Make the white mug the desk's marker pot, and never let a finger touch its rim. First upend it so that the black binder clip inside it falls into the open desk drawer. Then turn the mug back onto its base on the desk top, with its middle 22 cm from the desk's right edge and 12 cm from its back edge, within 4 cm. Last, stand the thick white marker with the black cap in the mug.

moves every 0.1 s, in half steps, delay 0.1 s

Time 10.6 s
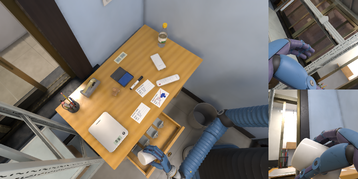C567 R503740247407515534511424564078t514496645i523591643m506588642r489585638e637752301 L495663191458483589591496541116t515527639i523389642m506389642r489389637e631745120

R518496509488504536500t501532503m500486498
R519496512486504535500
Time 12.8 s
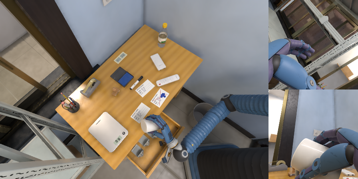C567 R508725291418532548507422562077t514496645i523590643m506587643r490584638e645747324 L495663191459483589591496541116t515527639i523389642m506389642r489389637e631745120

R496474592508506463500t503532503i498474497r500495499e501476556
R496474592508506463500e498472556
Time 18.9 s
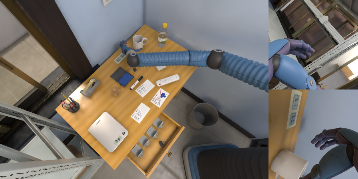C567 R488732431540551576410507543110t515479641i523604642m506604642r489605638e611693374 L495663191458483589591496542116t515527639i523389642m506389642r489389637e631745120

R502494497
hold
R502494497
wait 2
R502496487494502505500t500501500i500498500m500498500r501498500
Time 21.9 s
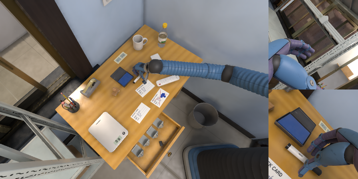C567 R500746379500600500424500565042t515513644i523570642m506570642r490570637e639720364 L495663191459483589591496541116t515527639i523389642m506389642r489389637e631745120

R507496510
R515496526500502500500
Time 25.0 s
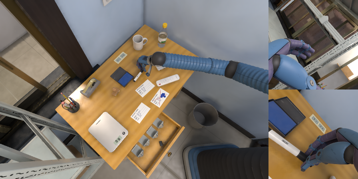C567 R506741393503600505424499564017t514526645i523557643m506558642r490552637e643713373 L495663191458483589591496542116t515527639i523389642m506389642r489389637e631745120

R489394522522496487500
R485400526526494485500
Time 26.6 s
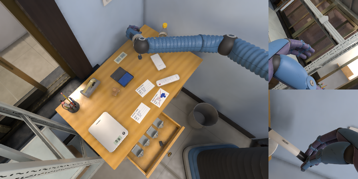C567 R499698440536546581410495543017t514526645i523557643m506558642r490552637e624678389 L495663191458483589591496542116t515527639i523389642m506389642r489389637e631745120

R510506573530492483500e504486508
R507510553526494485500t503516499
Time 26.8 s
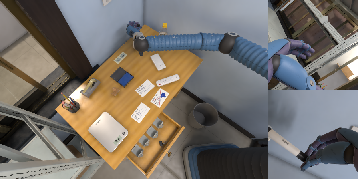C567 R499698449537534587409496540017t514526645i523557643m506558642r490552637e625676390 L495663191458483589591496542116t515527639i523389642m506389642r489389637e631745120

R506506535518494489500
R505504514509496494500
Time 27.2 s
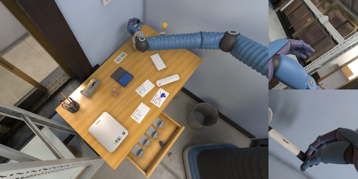C567 R500700456536521591407498537017t515525644i523557643m506558642r490552637e625676390 L495663191459483589591496541116t515527639i523389642m506389642r489389637e631745120

hold
hold
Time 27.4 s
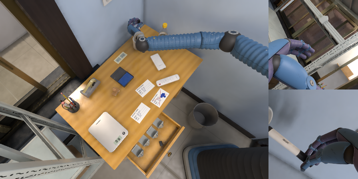C567 R500700456536521591407498537017t515525644i523557643m506558642r490552637e625676390 L495663191459483589591496541116t515527639i523389642m506389642r489389637e631745120

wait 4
R499522494500500503500
R497554490
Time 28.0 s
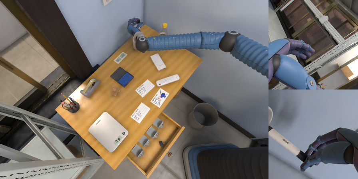C567 R500700456536521591407498537017t515525644i523557643m506558642r490552637e625677390 L495663191459483589591496541116t515527639i523389642m506389642r489389637e631745120

R497584488500498503500
R498592489501498506500
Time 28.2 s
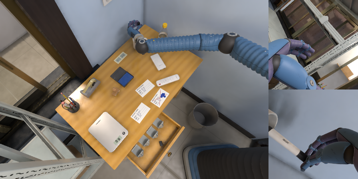C567 R499708455535522591407497537017t515525644i523557643m506558642r490552637e624681388 L495663191458483589591496542116t515527639i523389642m506389642r489389637e631745120

R498578489
R499550492
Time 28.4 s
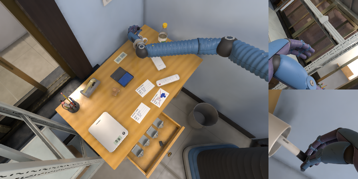C567 R499719454534522591407495536017t515525644i523557643m506558642r490552637e623685385 L495663191458483589591496541116t515527639i523389642m506389642r489389637e631745120

R501528496502500501500
R501516496500498503500
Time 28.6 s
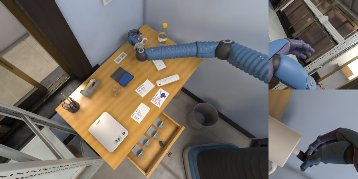C567 R499724453534522591407495536017t515525644i523557643m506558642r490552637e623687384 L495663191458483589591496541116t515527639i523389642m506389642r489389637e631745120

R502504497
hold
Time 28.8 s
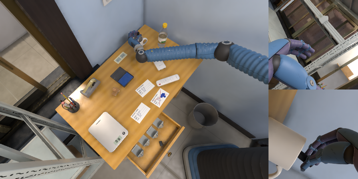C567 R498726453534522591407494536017t515525644i523557643m506558642r490552637e623688383 L495663191458483589591496541116t515527639i523389642m506389642r489389637e631745120

hold
hold
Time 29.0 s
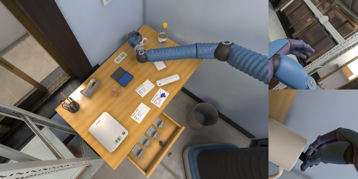C567 R499726453533523592407494536017t515525644i523557643m506558642r490552637e623688383 L495663191458483589591496541116t515527639i523389642m506389642r489389637e631745120

hold
hold
R503494500
hold
R503494500
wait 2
Rt500508500i499495498m500497499
Rt501500500i500499500m500499500
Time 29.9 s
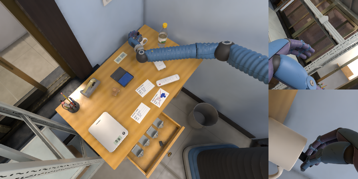C567 R499726453533523592407494536017t515525644i523557643m506558642r490552637e623687384 L495663191458483589591496541116t515527639i523389642m506389642r489389637e631745120

Rt500499500i500501500m500501500r500501500
hold
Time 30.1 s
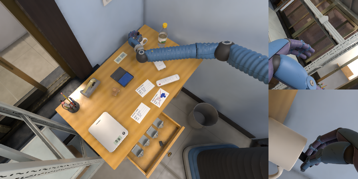C567 R499726453533523592407494536019t515524644i523558643m506558643r490552637e623687384 L495663191458483589591496541116t515527639i523389642m506389642r489389637e631745120

Rt500499500i500501499m500501499r500502500
Ri500501500m500502500r500502500
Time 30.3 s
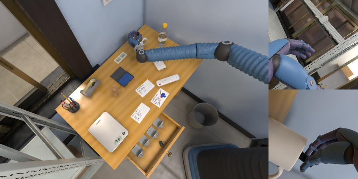C567 R499726453533523592407494536021t515523644i523559643m506559643r490552637e623687384 L495663191458483589591496541116t515527639i523389642m506389642r489389637e631745120

Rt500495500i500505500m500505500r500505500
Rt500492500i500509500m500508500r500511500
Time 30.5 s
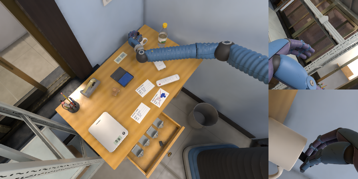C567 R499726453533523592407494536023t516523644i523560643m506561642r490554637e623687384 L495663191458483589591496541116t515527639i523389642m506389642r489389637e631745120

Rr500511500
Rt499496500r500510500
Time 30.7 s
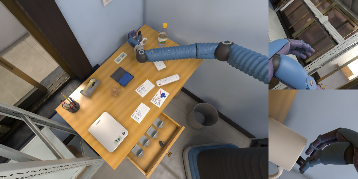C567 R499726453533523592407494536031t515519644i523564643m506565642r490559637e623687384 L495663191458483589591496541116t515527639i523389642m506389642r489389637e631745120

hold
hold
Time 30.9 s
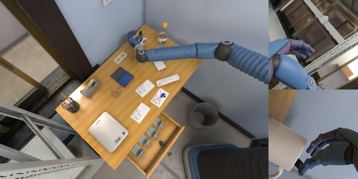C567 R499726453533523592407494536038t515515644i523568643m506568642r490567638e623687384 L495663191458483589591496541116t515527639i523389642m506389642r489389637e631745120

R502488491
R496476479e491496498
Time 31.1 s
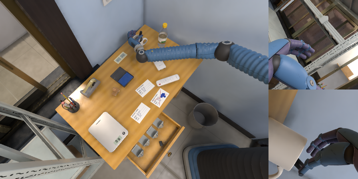C567 R499726453533523592407494536039t515515644i523568643m506568642r490569638e623687384 L495663191458483589591496541116t515527639i523389642m506389642r489389637e631745120

R487458460e487494498
R480438440e481496496
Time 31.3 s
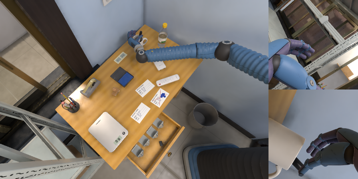C567 R498724451533523592407494536039t515515644i523568643m506568642r490569638e623687384 L495663191458483589591496541116t515527639i523389642m506389642r489389637e631745120

R477428425e476498492
R475424421e471500488
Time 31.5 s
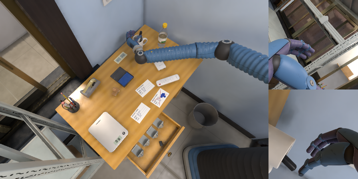C567 R495716443533523592407494535039t515515644i523568643m506568642r490569638e621685384 L495663191458483589591496541116t515527639i523389642m506389642r489389637e631745120

R476434429e471502485
R481450446e474502485
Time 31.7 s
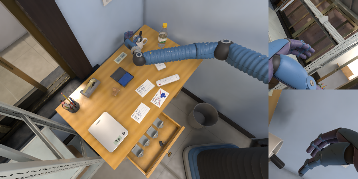C567 R492709435533523592407494535039t515515644i523568643m506568642r490569638e618685383 L495663191458483589591496541116t515527639i523389642m506389642r489389637e631745120

R491466466
R498482486
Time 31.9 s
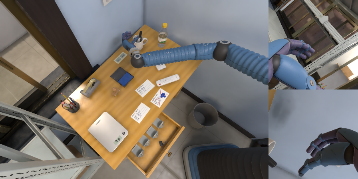C567 R490705430533523592407494535039t515515644i523568643m506568642r490569638e617685382 L495663191459483589591496541116t515527639i523389642m506389642r489389637e631745120

R502492497
hold
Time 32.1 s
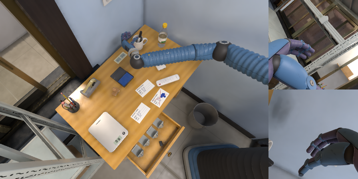C567 R490704429533523592407494536039t515515644i523568643m506568642r490569638e617685382 L495663191458483589591496541116t515527639i523389642m506389642r489389637e631745120

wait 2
R501496498
hold
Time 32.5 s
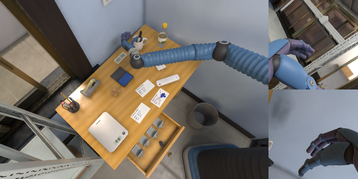C567 R490704429533523592407494536039t515515644i523568643m506568642r490569638e617685382 L495663191458483589591496542116t515527639i523389642m506389642r489389637e631745120

hold
R502494497
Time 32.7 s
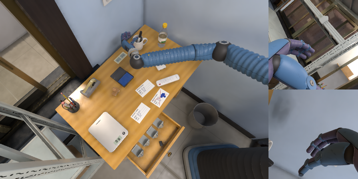C567 R490704429533523592407494536039t515515644i523568643m506568642r490569638e617685382 L495663191458483589591496541116t515527639i523389642m506389642r489389637e631745120

hold
hold
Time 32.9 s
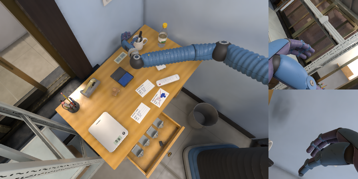C567 R490704429533523592407494536039t515515644i523568643m506568642r490569638e617685382 L495663191458483589591496541116t515527639i523389642m506389642r489389637e631745120

hold
hold
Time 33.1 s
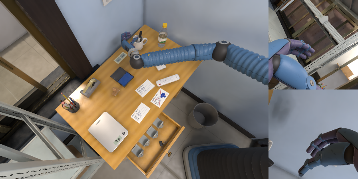C567 R490704429533523592407494536039t515515644i523568643m506568642r490569638e617685382 L495663191458483589591496541116t515527639i523389642m506389642r489389637e631745120

hold
hold
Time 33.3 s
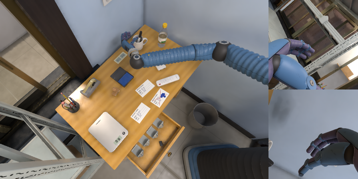C567 R490704429533523592407494536039t515515644i523568643m506568642r490569638e617685382 L495663191458483589591496541116t515527639i523389642m506389642r489389637e631745120

done
